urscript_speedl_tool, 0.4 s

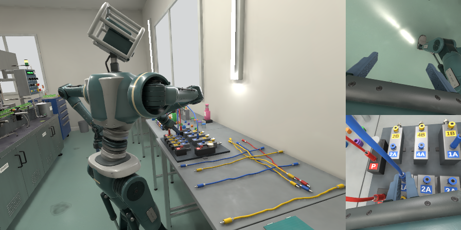R 7 395 1222, 58 73 36, 53 0 -85, 12. L -515 542 1189, 1 100 -1, 73 -2 -68, 110. Base. Camera 1332, -1 22 97, 100 6 0

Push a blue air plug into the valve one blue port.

speedl(in_tool([0.001, 0.000, -0.001, 0.00, -0.01, -0.01]), a=5) # right
rq_move(254) # right
speedl(in_tool([0.000, 0.000, 0.000, 0.00, 0.00, 0.00]), a=5) # left
rq_move(0) # left
set_base([0.000, 0.000, 0.000])
